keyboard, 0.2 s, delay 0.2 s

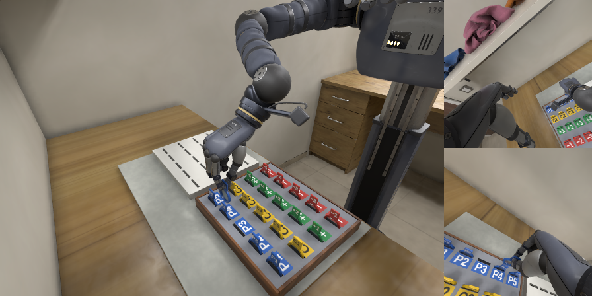R -3 324 379, -5 100 -3, -88 -6 -47, 0, tips 15 40 124, 16 55 125, 6 44 66, -10 40 59, -21 40 53. L 181 -4 312, 0 100 0, 78 0 63, 96, tips 15 12 123, 21 -106 124, 4 -106 125, -13 -107 122, -28 -104 102. Base. Camera 1325, -1 53 85, 100 3 0

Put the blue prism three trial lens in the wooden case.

R> d4 f17 s7 middle 0 1 -1 ring 0 2 -1
